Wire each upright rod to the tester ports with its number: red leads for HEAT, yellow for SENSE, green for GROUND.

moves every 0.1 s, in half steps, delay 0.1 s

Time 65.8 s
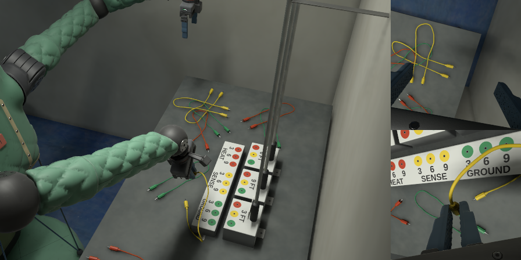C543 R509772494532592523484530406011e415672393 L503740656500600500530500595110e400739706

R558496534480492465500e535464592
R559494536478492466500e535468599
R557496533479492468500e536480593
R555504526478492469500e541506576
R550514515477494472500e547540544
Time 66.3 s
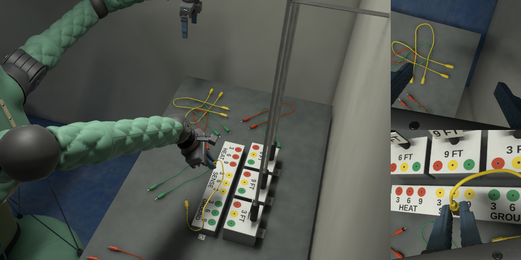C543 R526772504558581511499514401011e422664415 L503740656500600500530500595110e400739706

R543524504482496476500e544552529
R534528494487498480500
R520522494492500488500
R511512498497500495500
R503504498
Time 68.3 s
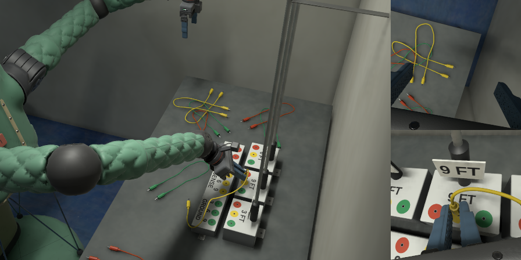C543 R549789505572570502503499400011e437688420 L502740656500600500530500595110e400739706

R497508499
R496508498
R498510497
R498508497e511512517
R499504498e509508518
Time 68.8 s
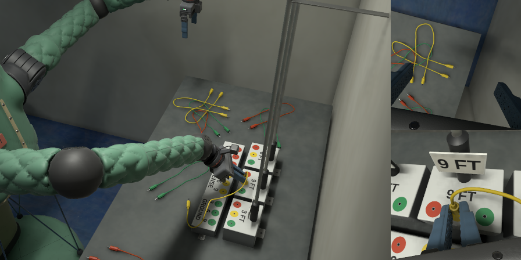C543 R549792505572570502503500400011e438690420 L502740656500600500530500595110e400739706

Re510512515
hold
hold
R498504497
R501510497499500503500
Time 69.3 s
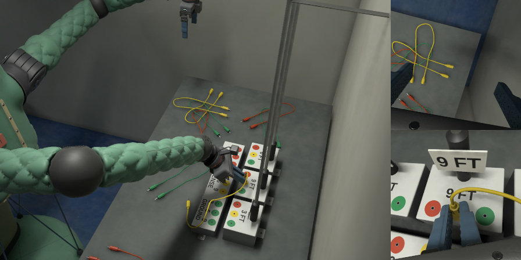C543 R549793505572570502503500400011e438690420 L502740656500600500530500595110e400739706

R501514497499500506500
R501518497
R501524497500500504500
R501530497500500507500
hold
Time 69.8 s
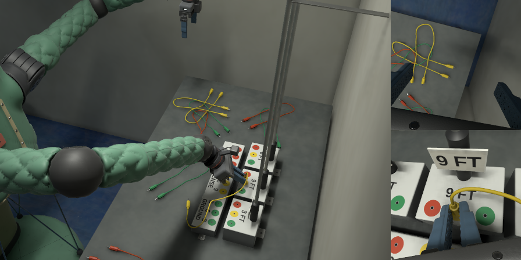C543 R549793505571570502503500400011e439691420 L502739656500600500530500595110e400738706

hold
R500518496500500504500
R498506497499500503500e505504511
R498498497500500500500e506502513
R498494497
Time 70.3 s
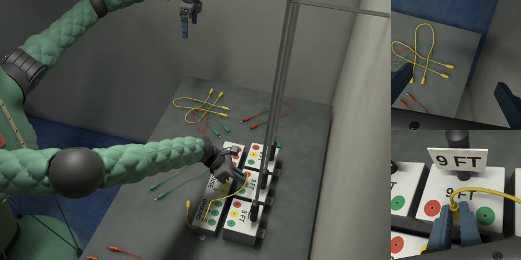C543 R549793505571570502503499400011e438690420 L503740656500600500530500595110e400738706

hold
hold
hold
hold
hold
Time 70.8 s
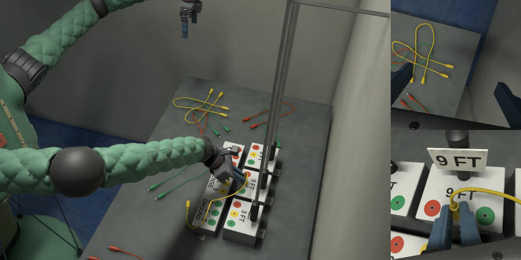C543 R549793505571570502503500400011e438690420 L503740656500600500530500595110e400739706

R498494497499500498511
hold
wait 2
R497498499
hold
R494494499
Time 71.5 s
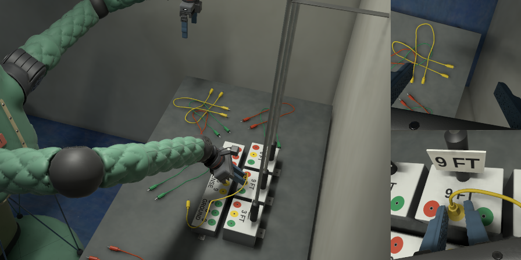C543 R549793505572570502503499400022e438690420 L502740656500600500530500595110e400739706

R487486499
R476476499
R463464498
R453450497504502502500e482468490
R444440498508504505500e476460485
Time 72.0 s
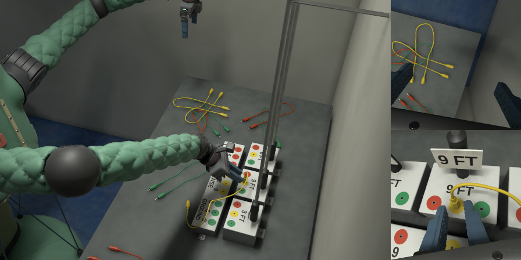C543 R544787504572570502503500400022e434684416 L502740656500600500530500595110e400739706

R438428497514508507500e469460475
R438424497522512512500e467466467
R443422496527514516508e466472462
R445422495528516518500
R440430496529518519500
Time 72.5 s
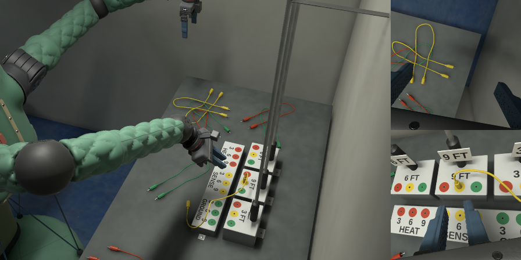C543 R528768504565576508492517402022e422672405 L502740656500600500530500595110e400739706

R430442495529518519500e469492456
R422456493527518520500e469494458
R413464490526518522500e468498454
R410474489526520522500e470504453
R407476488524520523500e468506454
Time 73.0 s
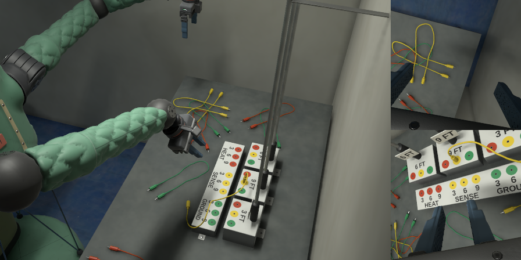C543 R508755502552583519470538412030e410669390 L502740656500600500530500595110e400739706

R405476489525520524500e466508455
R408476490523520525500e467506457
R416482487521520525500
R431492485521522525500
R455510481522522526500
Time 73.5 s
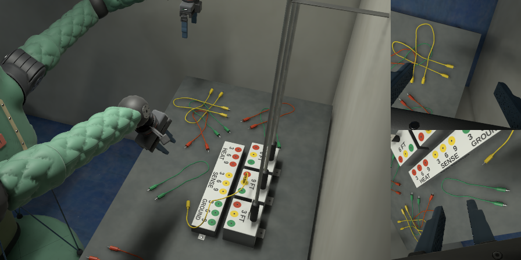C543 R482750499537588529442546433030e399670377 L502740656500600500530500595110e400739706

R486530478520522528500
R517550475518522529500
R538562471516522528500
R549568469516522528500e541568497
R552568469516522528500
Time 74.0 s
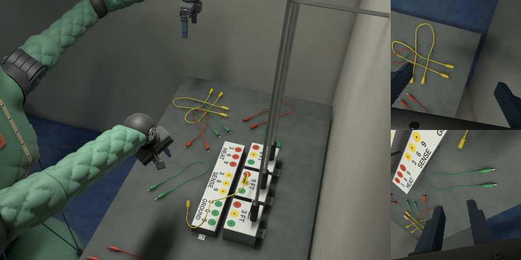C543 R486762493522590537421539453030e404685371 L503740656500600500530500595110e400739706

R548568471513522527500
R540570474511522528500
R532572479511522528500
R522572486509522530500
R511570491508520528500
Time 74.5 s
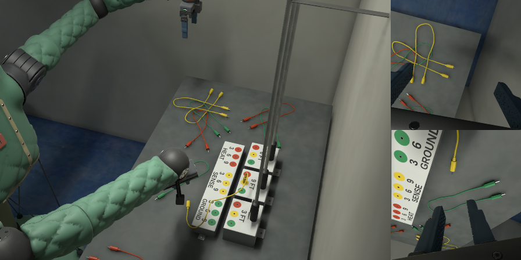C543 R498784486503589546404516477030e412702371 L503740656500600500530500595110e400739706

R502564496506518525500
R499548498505514518500
R497532499504510514500
R497516499503506508500
R497504499499502503500
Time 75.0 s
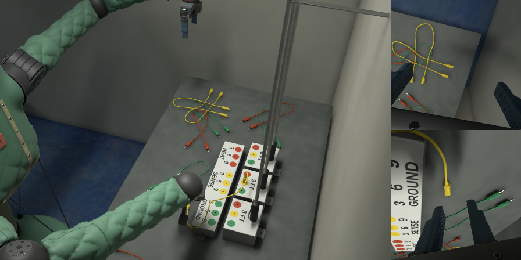C543 R499797486494586550401500488030e416711372 L502740656500600500530500595110e400739706

hold
hold
hold
R499496503504502500496
R503500508509506499500
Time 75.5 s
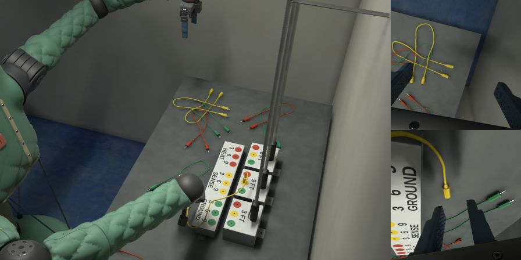C543 R499797486494586550401500489030e416712372 L502740656500600500530500595110e400739706

R507506515516510499500
R507512519522512500500
R506522517526514500500
R505530516526514500500
R501536509519510500500
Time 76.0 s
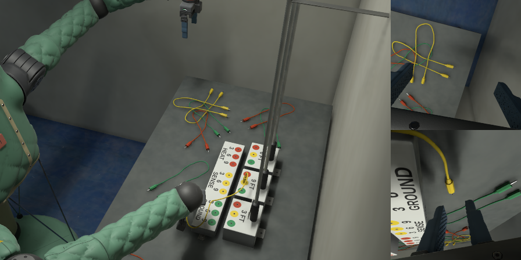C543 R501801490500576565400501500026e414725368 L503740656500600500530500595110e400739706

R499534506512506500500
R498528504
R497522502
R498514501
R498506501
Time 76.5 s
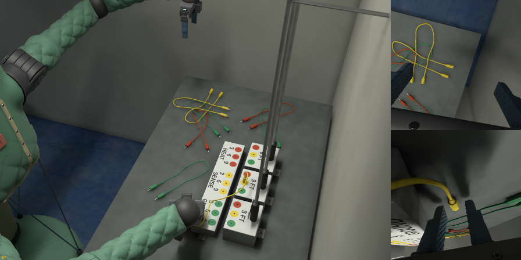C543 R501810492503571570400500503026e414732367 L502740656500600500530500595110e400739706

hold
hold
R499496498500500500474
hold
hold
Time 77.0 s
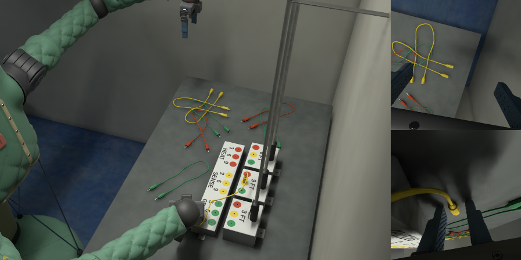C543 R501811492503571570400500503013e415733368 L502740656500600500530500595110e400739706

hold
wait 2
R497492499
R497482499
R497470499498498494500
R497460499496494486500
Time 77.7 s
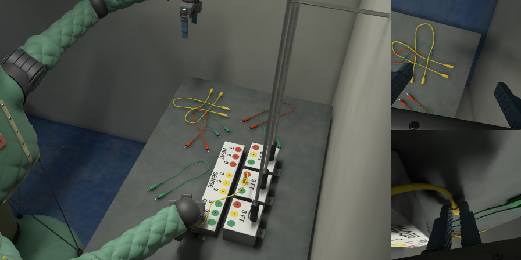C543 R502807492503571570400502503011e414730367 L503740656500600500530500595110e400739706

R496454498493490478500
R498450497491488470500
R497454499487486468500
R500456500485484469500
R501458502485484469500
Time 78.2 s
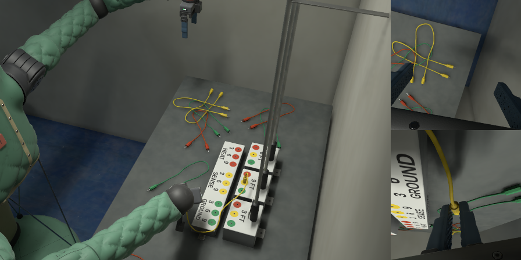C543 R501796492514576564404527489011e412718366 L502740656500600500530500595110e400739706

R501464502485484469500e505454516
R498468501482484469500
R500466500482484469500
R499468503481484470500
R501468502480484472500
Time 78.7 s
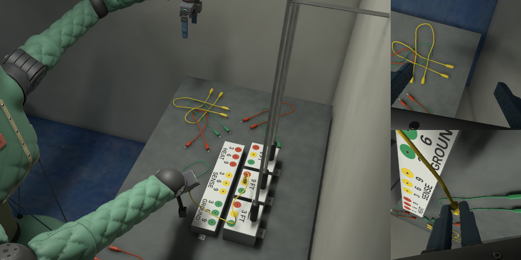C543 R502788493527579555417548471011e411703370 L502740656500600500530500595110e400739706

R501468502480484472500
R501468502478482474500
R498468501477482475500
R499468503477484475500
R501468502477484475500
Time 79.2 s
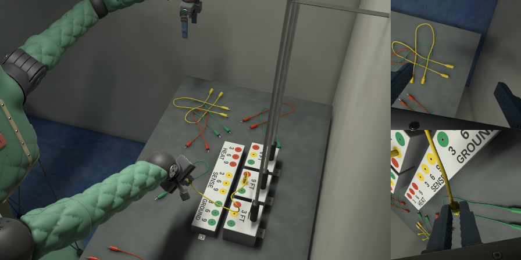C543 R503780493539581544438558448011e410689375 L503740656500600500530500595110e400739706

R501468502475482476500
R502472503475482476500e508458535
R504478507473484477500
R509488511473484480500
R514494515471482481500
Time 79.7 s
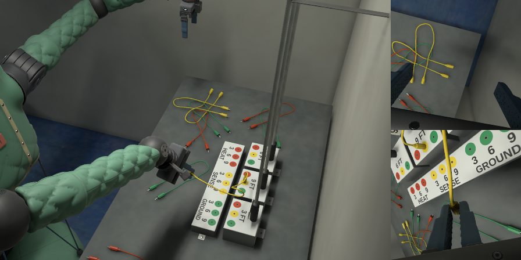C543 R504773495551580532461554425011e411677383 L502740656500600500530500595110e400739706

R517500515471484481500e530480554
R516502518471484481500e531480559
R517504520471484481500e533482562
R518504517469484482500
R518510513469484484500
